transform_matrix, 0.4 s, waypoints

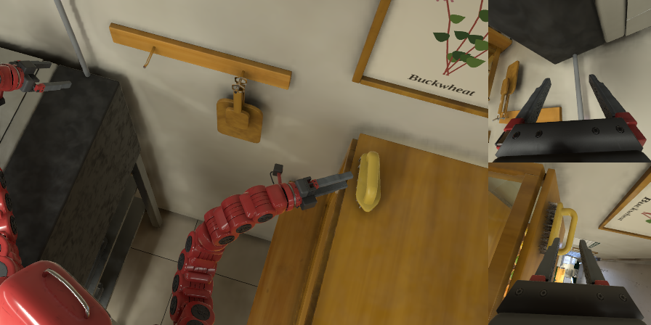R 681 -455 1450, 59 -80 -14, 14 -6 99, 39. L 760 375 1426, 63 -34 -70, 47 88 0, 77. Camera 65 -344 2834, 39 10 -92, 29 -96 2
right matrix: 0.798 0.145 0.585 0.681 0.598 -0.064 -0.799 -0.455 -0.079 0.987 -0.137 1.450; gripper: 0.039
left matrix: -0.621 0.472 0.625 0.760 0.333 0.881 -0.335 0.375 -0.709 0.000 -0.705 1.426; gripper: 0.077

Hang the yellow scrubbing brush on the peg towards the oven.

right matrix: 0.865 0.018 0.501 0.668 0.499 -0.119 -0.858 -0.477 0.044 0.993 -0.112 1.452
left matrix: -0.622 0.472 0.625 0.760 0.333 0.881 -0.336 0.375 -0.709 -0.001 -0.705 1.426
